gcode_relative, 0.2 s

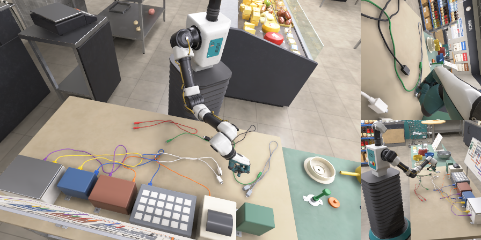R 661 -187 52, 52 -12 -85, 22 97 0, 0, tips 21 44 80, 18 48 125, 6 44 74, -10 40 66, -22 38 60. Base. Camera 865 -683 910, -55 36 -75, 47 88 7

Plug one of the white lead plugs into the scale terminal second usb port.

G91 G1 X32.1 Y20.7 Z3.1 A-1.3 B-4.7 C-6.0 S0.0
